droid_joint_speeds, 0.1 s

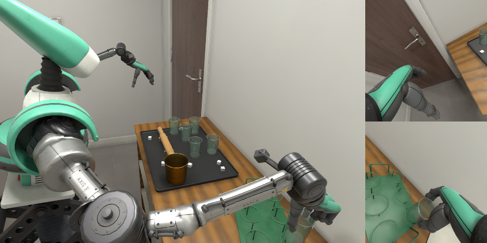R joints 63 76 -34 69 85 -68 -16, 557 -585 940, 0 -1 -100, 100 4 0, 49, tips 15 16 124, 24 81 125, 6 79 125, -10 43 56, -22 42 51. L joints 74 88 -41 109 81 -76 25, 504 416 1022, 0 0 -100, -100 -7 0, 96, tips 15 12 123, 21 -104 125, 4 -107 126, -13 -107 122, -28 -103 103. Torso joints 184. Base. Camera 117 -775 1387, 43 79 -44, 88 -47 2

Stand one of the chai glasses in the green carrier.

[-0.21, 0.03, -0.02, 0.02, 0.09, 0.21, -0.02, 0.65, 0.000, 0.000, 0.000, 0.000, 0.000, 0.000, 0.000, 0.000, 0.000, 0.000, 0.000, 0.000, 0.000, 0.000, 0.000, 0.00, -0.01, 0.00, -0.01, -0.01, -0.01, 0.00, 0.00, 0.000, 0.000, 0.000, 0.000, 0.000, 0.000, 0.000, 0.000, 0.000, 0.000, 0.000, 0.000, 0.000, 0.000, 0.000, 0.000, 0.000, 0.000, 0.00]
